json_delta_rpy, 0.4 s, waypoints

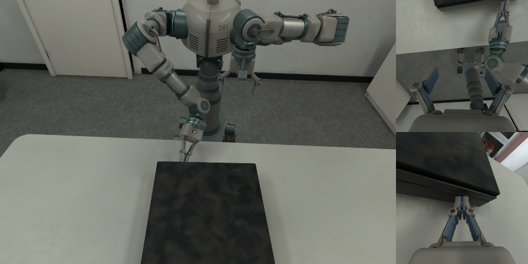R 635 0 54, 89 -9 -45, 15 -87 47, 1. L 486 154 273, 0 0 -100, 0 -100 0, 96. Base. Camera 1169 134 750, -70 -11 -71, -18 98 2

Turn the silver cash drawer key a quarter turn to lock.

{"right": {"position": {"x": -0.9, "y": 3.5, "z": -2.7}, "rotation": {"roll": -16.4, "pitch": -2.2, "yaw": 1.6}, "grip": 0.00}, "left": {"position": {"x": 0.0, "y": -0.2, "z": 0.0}}, "base": {"forward": 0.0, "left": 0.2, "turn_left": 0.0}}
